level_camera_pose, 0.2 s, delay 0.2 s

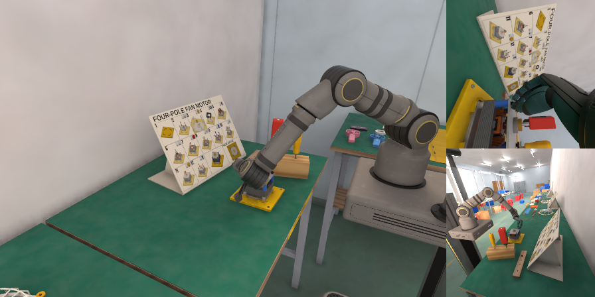R 81 481 885, 34 71 61, -58 -36 73, 2, tips 13 34 104, 20 47 105, 5 49 105. Base. Camera 577, 0 40 92, 100 -1 0
R520620471534571561442464573002t500500500i500500500m500500500 B500500500

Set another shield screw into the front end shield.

R520620471534571561442464573003t500499500m500501500
